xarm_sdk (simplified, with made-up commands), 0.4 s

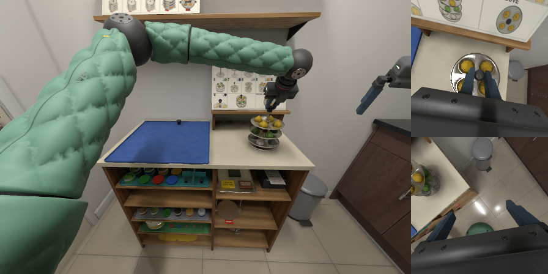R 571 -361 281, 33 -9 -94, -26 -97 0, 110. L 816 -130 210, 57 9 -82, 16 -99 0, 21. Base. Camera 149 16 398, 85 21 -49, 23 -97 -1
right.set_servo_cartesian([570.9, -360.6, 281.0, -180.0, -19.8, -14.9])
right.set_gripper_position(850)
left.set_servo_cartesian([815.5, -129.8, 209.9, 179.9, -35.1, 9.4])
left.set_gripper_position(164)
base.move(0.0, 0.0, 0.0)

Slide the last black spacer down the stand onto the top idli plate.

right.set_servo_cartesian([570.9, -360.6, 280.8, -180.0, -19.8, -14.9])
left.set_servo_cartesian([815.2, -130.0, 207.6, 179.9, -35.1, 9.4])
left.set_gripper_position(0)
